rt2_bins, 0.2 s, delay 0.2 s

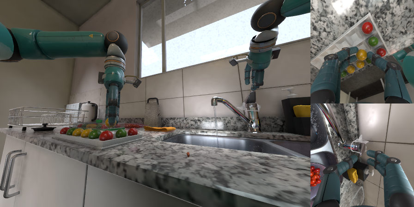R 717 -111 373, 82 0 -57, 57 -1 82, 21, tips 0 -20 145, 12 19 147, -12 19 147. L 365 293 229, 0 0 -100, -63 -78 0, 20, tips 0 19 145, 12 -17 146, -12 -19 147. Base. Head 29 -9. Camera 165 41 227, 86 48 15, 49 -87 0

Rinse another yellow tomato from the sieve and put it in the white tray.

0 128 128 128 128 128 128 211 128 128 128 128 128 128 128 128 128 128 128 128 128 128 128 244 128 128 128 128 128 128 128 128 128 128 128 128 128 128
